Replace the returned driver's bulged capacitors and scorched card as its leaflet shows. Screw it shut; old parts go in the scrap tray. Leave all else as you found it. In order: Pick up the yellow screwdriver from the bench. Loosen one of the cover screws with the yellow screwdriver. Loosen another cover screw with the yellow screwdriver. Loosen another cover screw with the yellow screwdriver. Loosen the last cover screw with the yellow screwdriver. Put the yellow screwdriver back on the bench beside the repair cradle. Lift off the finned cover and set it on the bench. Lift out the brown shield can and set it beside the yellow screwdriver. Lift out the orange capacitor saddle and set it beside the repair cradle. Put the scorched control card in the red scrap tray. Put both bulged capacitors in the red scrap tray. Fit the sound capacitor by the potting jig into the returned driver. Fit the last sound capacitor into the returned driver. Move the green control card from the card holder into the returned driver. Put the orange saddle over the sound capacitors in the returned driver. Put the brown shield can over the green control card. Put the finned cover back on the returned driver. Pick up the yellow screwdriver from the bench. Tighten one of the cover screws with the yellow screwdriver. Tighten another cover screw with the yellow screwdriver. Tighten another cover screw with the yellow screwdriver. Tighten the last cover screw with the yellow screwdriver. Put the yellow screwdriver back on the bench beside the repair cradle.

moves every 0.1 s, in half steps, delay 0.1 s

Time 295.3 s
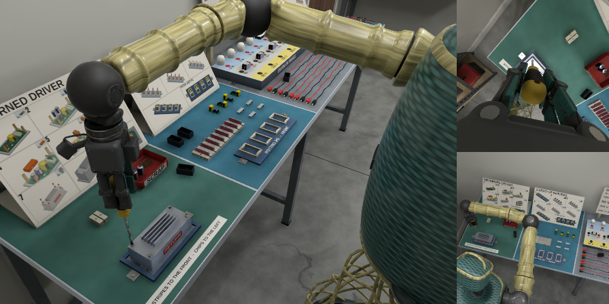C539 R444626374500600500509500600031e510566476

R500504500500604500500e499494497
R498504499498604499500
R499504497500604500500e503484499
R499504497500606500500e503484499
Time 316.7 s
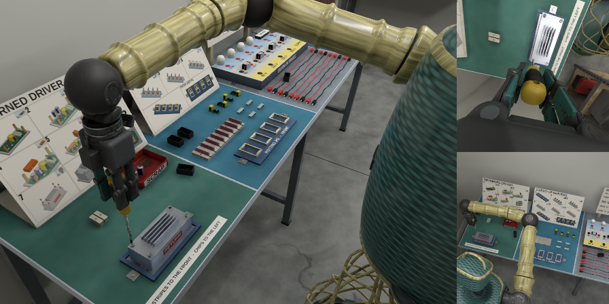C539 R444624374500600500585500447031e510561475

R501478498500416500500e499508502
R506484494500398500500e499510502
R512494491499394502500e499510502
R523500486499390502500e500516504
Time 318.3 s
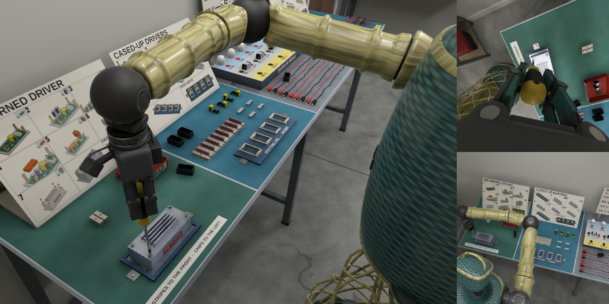C539 R456624367500600500460500592031e509571476

R500500500500500500500
hold
R501502498
R499506497
R498510499
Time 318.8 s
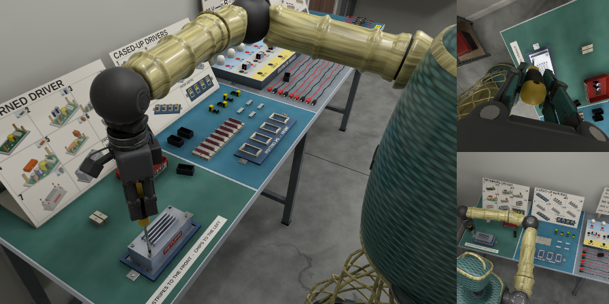C539 R456624367500600500460500592031e509571475

R500510500500504500500
R500506500500538500500e500500500
R499506497500578500500e500498500
R497506498500600500500e499494497
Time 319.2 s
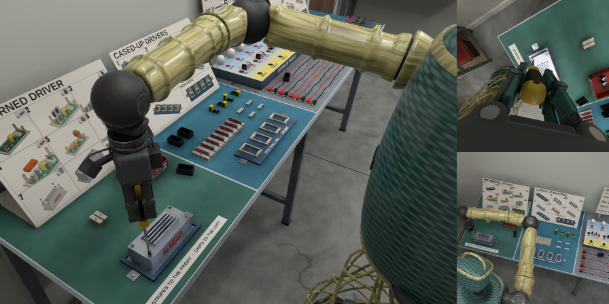C539 R456625367500600500478500598031e509571475

R497506498500606500500e499492497
R498504499500604500500e499494497
R498504499500606500500
R498504499498606499500e502490501
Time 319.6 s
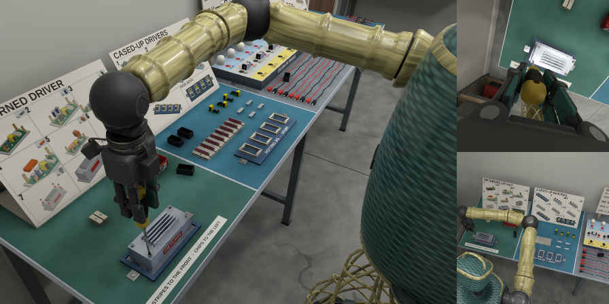C539 R455626367500600500552500585031e509569475

R498504499498604499500e502496504
R499504502500604500500e502492501
R499504502500604500500e502490501
R500504500500606500500e501486498
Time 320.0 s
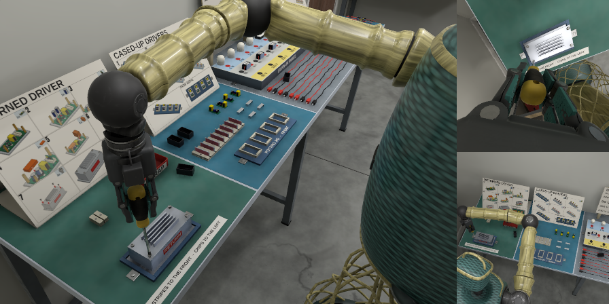C539 R455626367500600500597500525031e509567475

R500504500500604500500e503484502
R500504500500604500500e503482499
R499504502500604500500e503486502
R502504501500606500500e503484499
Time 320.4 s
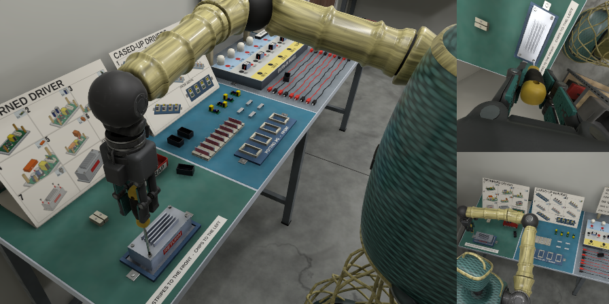C539 R455626367500600500587500450031e510563475

R502504501500606500500e503482499
R502504501500604500500e503484499
R500504500499604497500
R500504500499606497500e503476495
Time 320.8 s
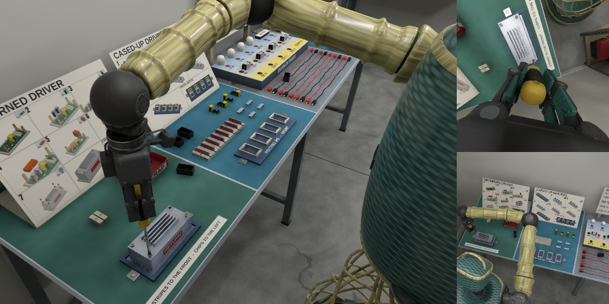C539 R455626367500600500527500404031e511559475

R501504498500604500500e504480498
R501504498500604500500e504480498
R501504498500604500500e503478495
R500504500500604500500e505476496
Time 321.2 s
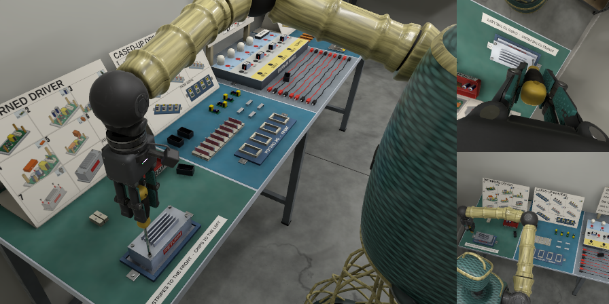C539 R455626367500600500452500413031e511554473

R501504498500604500500e505476496
R501504498500604500500
R500498500500578500500e505478496
R500490500499536502500
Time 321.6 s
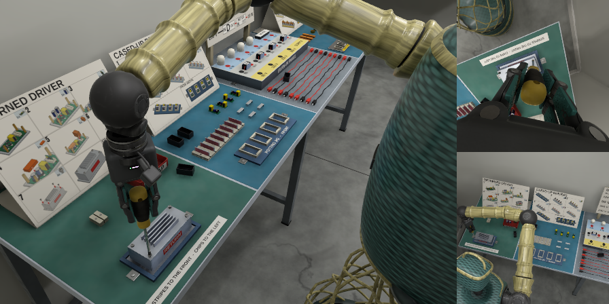C539 R455626367500600500405501469031e512547471

R499486502499482502500
R499490502499432502500e499514506
R500498500500404500500e495530508
R500502500500398500500e493532507
